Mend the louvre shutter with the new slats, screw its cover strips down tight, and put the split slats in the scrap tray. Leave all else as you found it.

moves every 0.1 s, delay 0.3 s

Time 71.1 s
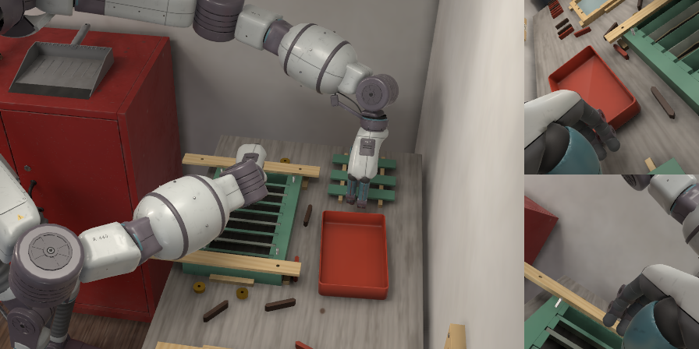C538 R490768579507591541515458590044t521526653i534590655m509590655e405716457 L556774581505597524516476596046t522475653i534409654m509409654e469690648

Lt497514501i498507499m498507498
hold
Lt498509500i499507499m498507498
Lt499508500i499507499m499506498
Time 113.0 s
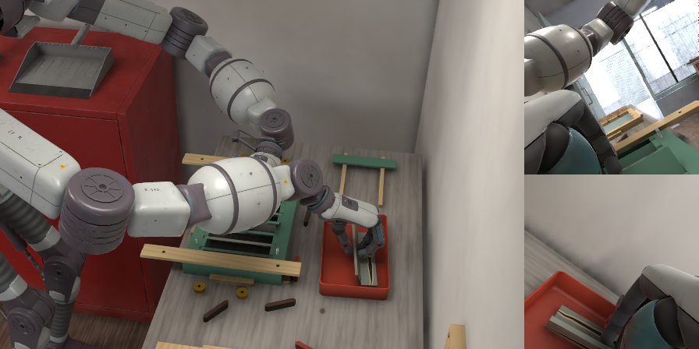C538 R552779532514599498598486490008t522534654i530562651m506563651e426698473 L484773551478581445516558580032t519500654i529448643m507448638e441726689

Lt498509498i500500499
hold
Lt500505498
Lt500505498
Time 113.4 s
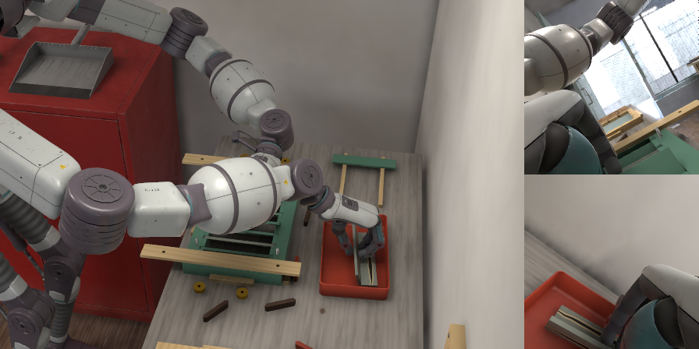C538 R552779532514599498598486490008t522534654i530562651m506563651e426698473 L484773550478581445516559579037t517504654i529448643m507448638e441726689

Lt501505498
Lt500505499
Lt500501500
Lt499499500
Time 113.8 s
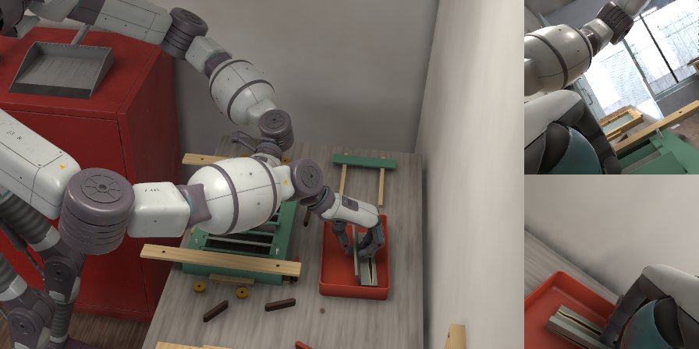C538 R552779532514599498598486490008t522534654i530562651m506563651e426698473 L483773550478581445516559579039t517507653i529448642m507447638e441726689

Lt498505498
Lt498505498
Lt498504498
R500497500 L501500502
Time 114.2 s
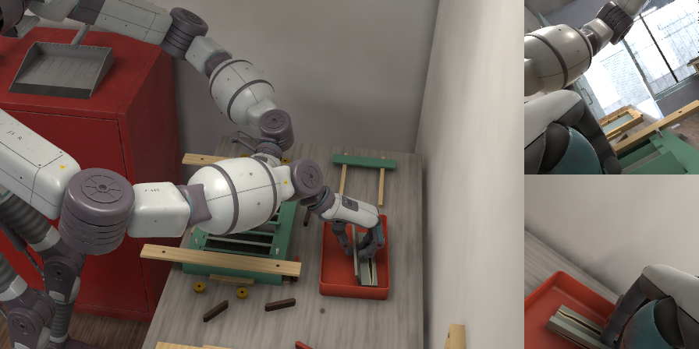C538 R552779532514599498598486490008t522534654i530562651m506563651e426698474 L484773550478581445516559579037t517505653i529448642m507447638e441726689

R501490501 L502498504t499501500
R501480501 L502494507t498499500
R500472500 L502489509t499498501
R496469500500498501500e499482489 L501482509t499498501
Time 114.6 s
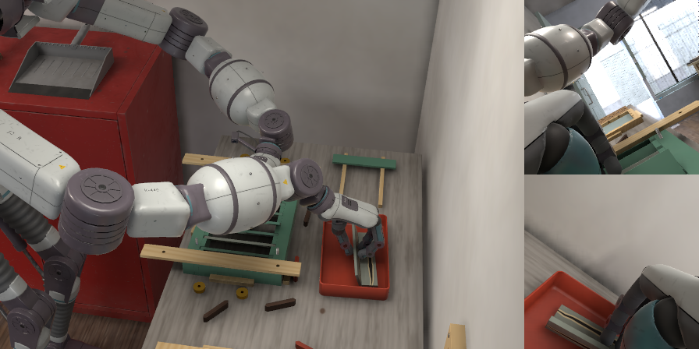C538 R552778532514599498598486490008t522534654i530562651m506563651e426697473 L483773550478581445516558580036t516504653i529448642m507447638e441726690

R490471500500494501500e496480484 L501475508t499499501
R482477499500489502500 L503472508t501504499
R475484500500483503500 L509475509502500499500t502503499e506481508
R468489500500479503500 L518483513506500498500t503502499e510477506
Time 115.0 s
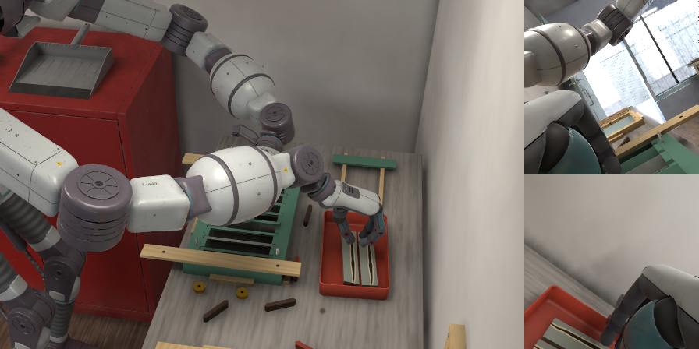C538 R551767533514599498599486492008t522534654i530562651m506563651e425691469 L484767554478581445516559579035t515503654i529448642m507447638e441722693

R463493500500475503500 L532493522510499497500t502500500e513474503
R459497501501474503500 L543502530513499496500e515474499
R459496501502473502500 L550504535515499495500e517473496
R457497501503472501500 L552505537517499495500t500501500e518473492
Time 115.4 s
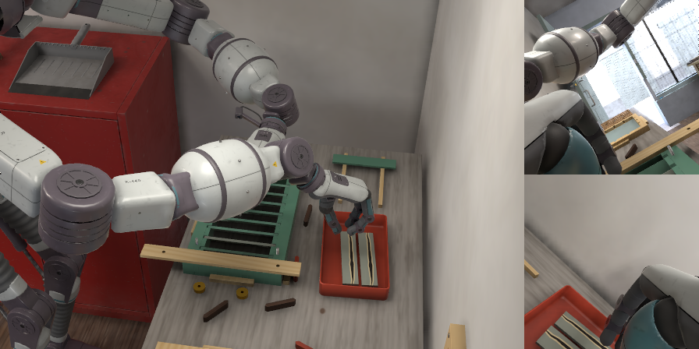C538 R540760533511599500598489516008t522534654i530562651m506563651e418684457 L489759558480584449517554582038t517505653i529448642m507447638e444714696

R456500500504472500500 L553507537517499495500e518475489
R457500499506473499500 L553506536517499494500e518475485
R457502499507473498500 L553506536517500494500e518477482
R457503500507473497500 L553506537518499494500e518478480
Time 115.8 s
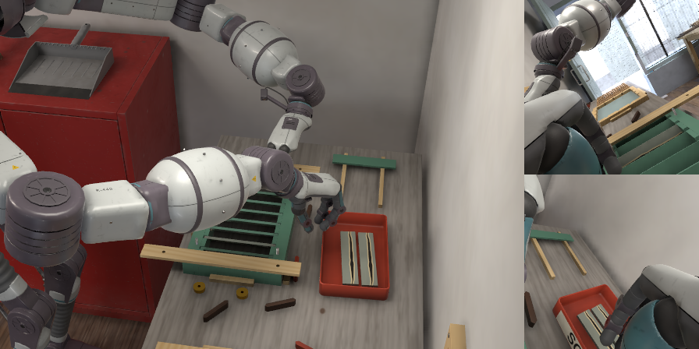C538 R523759534509599505585490551008t522534654i530562651m506563651e409680446 L509761574486594467518535592038t517506653i529448642m507447638e451704693

R457505500508474496500 L553508536518499494500e518481476
R458505500510475496500 L553507536518499493500e518482473
R459507499511475495500 L553506536517500493500e518482468
R461509499511476495500 L551509535517499494500e517485464
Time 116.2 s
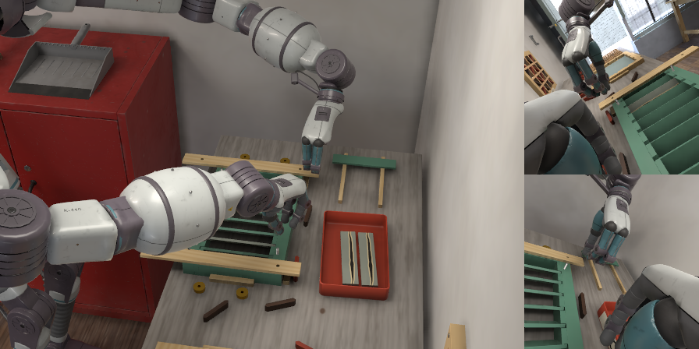C538 R506760534510598516560481578008t522534654i530562651m506563651e397687438 L531764590493599489519512598039t517506653i529448642m507447638e458696685

R465511499510479495500 L548513533516499494500e516489461
R472514500509484496500 L539517527514499495500
R482518500506489498500 L526520517509500496500
R491517500504494499500 L512519508505500498500
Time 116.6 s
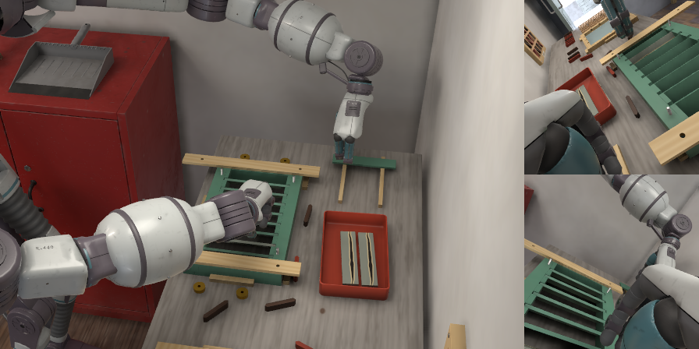C538 R489762535509594532530466589008t522534654i530562651m506563651e385700435 L552767606501599511517489598039t517506653i529448642m507447638e465690671

R496510501502497500500 L504512502
hold
hold
L499501500
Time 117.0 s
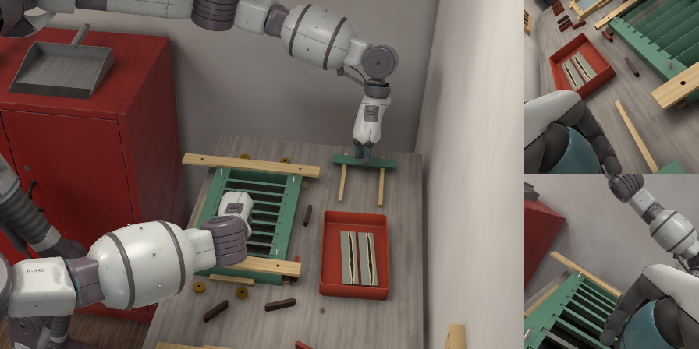C538 R483768535508591541516458589008t522534654i530562651m506563651e382708436 L562774613504598522516478596039t517506653i529448642m507447638e467691662

hold
hold
L501501500
hold
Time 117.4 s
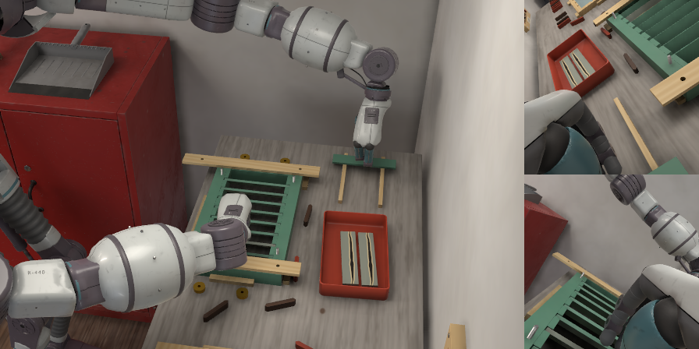C538 R482768535507591541516458590008t522534654i530562651m506563651e382708436 L562774613505597522516477596039t517506653i529448642m507447638e467691662

hold
hold
R501507504 L499508500
R502514508499500500500 L498515501501500500500
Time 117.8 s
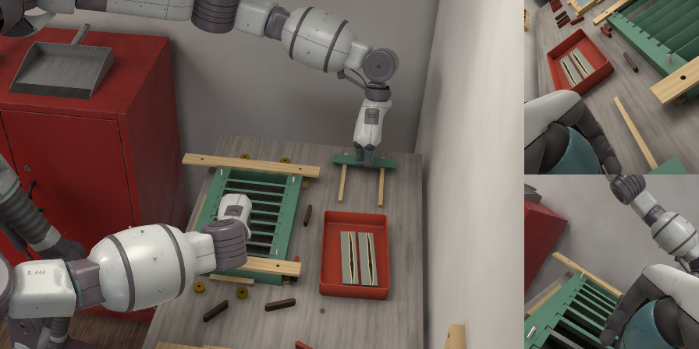C538 R482768535507591541516458590008t522534654i530562651m506563651e383708436 L562774613505597522516477596039t517506653i529448642m507447638e467691662

R503519512 L498519502
R504517513 L500516501
R502516512 L500515501
R501515511 L499513500
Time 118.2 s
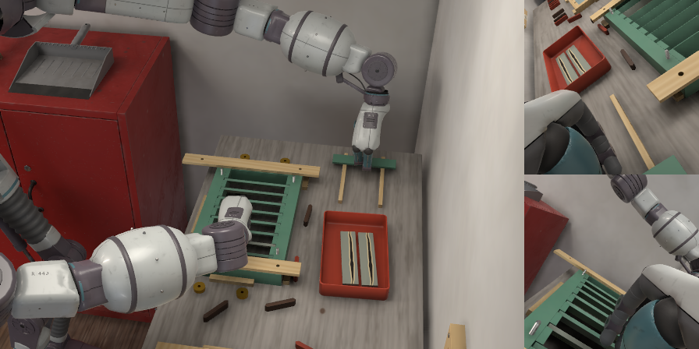C538 R483772538507591540516459590008t522534654i530562651m506563651e384710438 L561779613505597523516476596039t517506653i529448642m507447638e467694661

R501510507e505504505 L500509501
R501507506e504501503 L500507501
R501507504t500498500 L501506502
R500506503t500496500 L501505502
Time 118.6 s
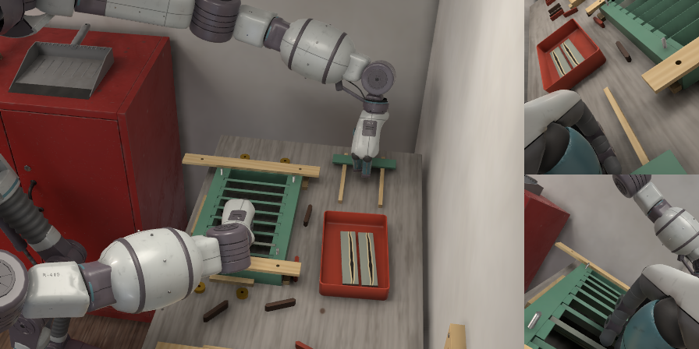C538 R484778542507591540516459590008t522535654i530562651m506563651e386713441 L561784613504597523516477596039t517506653i529448642m507447638e466696658

R500504501t500495501
Rt500495501
hold
Rt500495501
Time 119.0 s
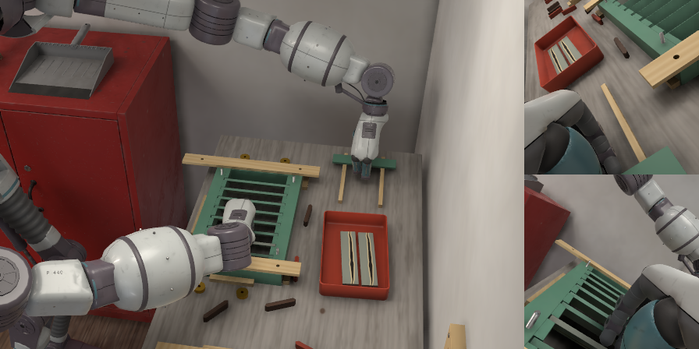C538 R484779543507592539516460590009t522534654i530562651m506563651e387713442 L561786614504597523516477596039t517506653i529448642m507447638e466697657

hold
Rt501494500
hold
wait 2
Rt501499500i500497499m500495497
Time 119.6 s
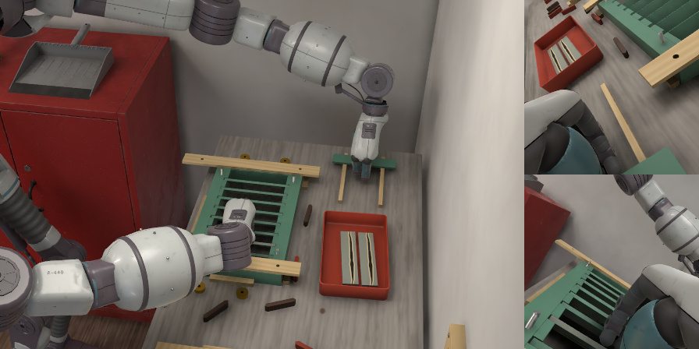C538 R484779543507592540516460590010t522533654i530562651m506563651e387713442 L561786614505597523516476596039t517506653i529448642m507447638e466697657

hold
Rt500499500
Rm501498498
hold
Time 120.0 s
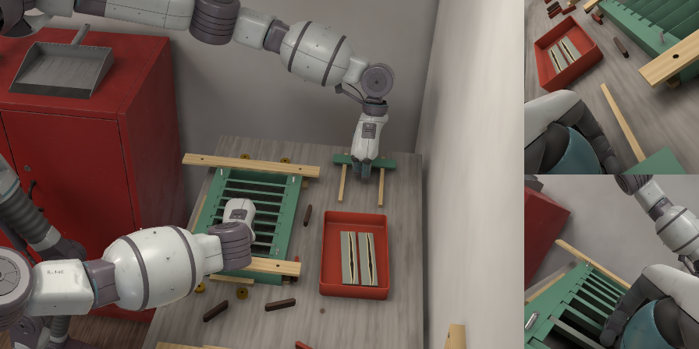C538 R484779543507592539516460590006t522533654i530560651m506559648e387713442 L561786614505597523516476596039t517506653i529448642m507447638e466697657

Rm500499498
Rt500499500m500499498
Rm500499498
Rm500499498
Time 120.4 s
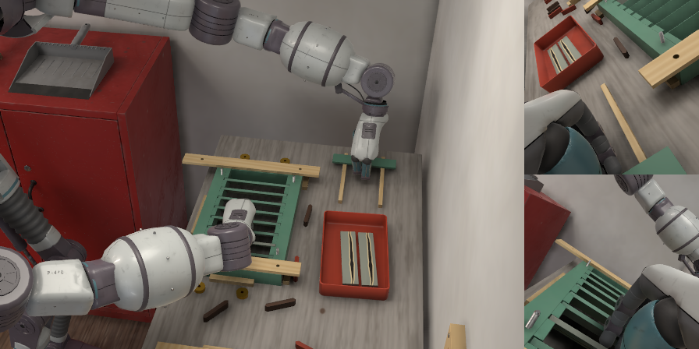C538 R484779543507592539516460590004t522534654i530559650m507557645e387713442 L561786614505597523516476596039t517506653i529448642m507447638e466697657

Rm500498498
Rm500498498
Rm500498497
Rm500497497
hold
Rm501495496
Lt500498500
Lt501494501
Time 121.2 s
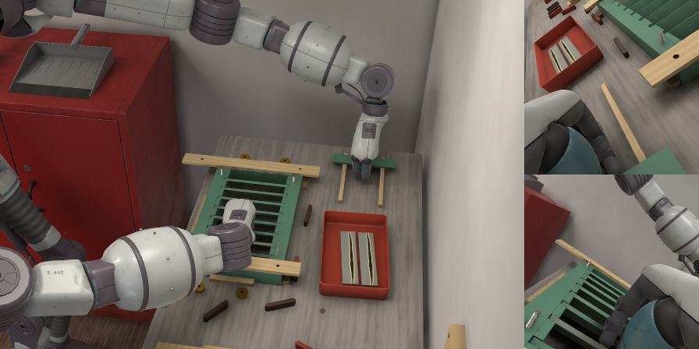C538 R484779543507592540516460590004t521534654i530559650m506556643e387714442 L561786614505597523516476596039t517506653i529448642m507447638e466697657

Lt502486502
Lt502486502
Lt502486501
R500502498501500500500 Lt502486501
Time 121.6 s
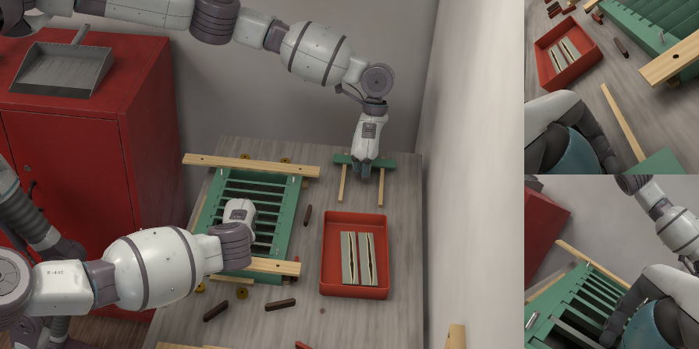C538 R484779544507592540516460590004t521533654i530559650m506555642e387714442 L561786614505597523516476596033t518501654i529448642m507447638e466697657

Lt501487501
hold
Li501503498m500502498
hold
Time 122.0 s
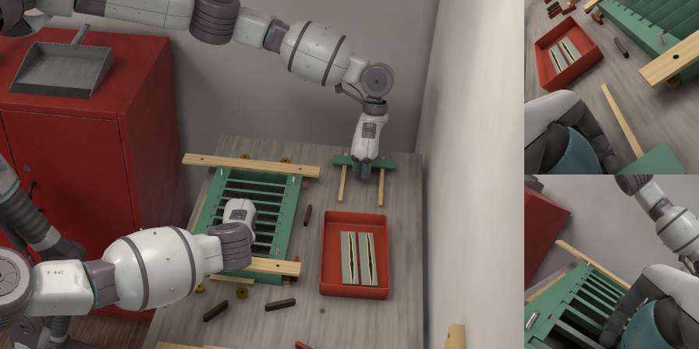C538 R484779544507591540515459590004t521533654i530559650m506555642e387714442 L561786614505597523516476596031t519497655i528446643m507446639e466697657

hold
R499501497 L501500499
R499499495502500500500 L501498500
R499497493 L500496500
R499495492503500499500 L500494500
